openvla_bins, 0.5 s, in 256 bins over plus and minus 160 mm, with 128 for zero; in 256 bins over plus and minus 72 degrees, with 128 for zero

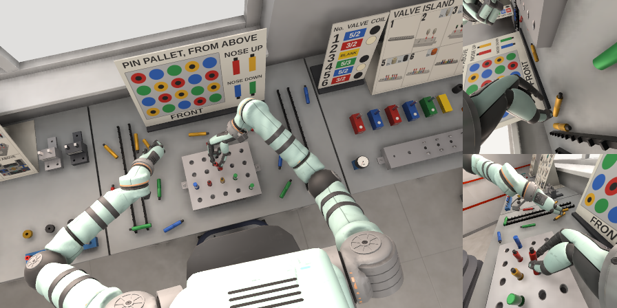R -45 28 1032, -7 92 40, -93 -20 30, 3, tips 13 27 105, 13 48 106, 6 37 55. L -266 -21 1090, -45 -33 83, -77 61 -17, 13, tips 12 -21 105, 13 -58 105, 6 -36 62. Base. Camera 1088, 0 -26 -97

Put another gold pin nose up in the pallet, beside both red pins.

126 129 135 128 127 128 0 128 128 128 128 128 128 128 128 128 127 134 142 128 130 130 42 128 128 128 128 128 128 128 128 128 128 128 128
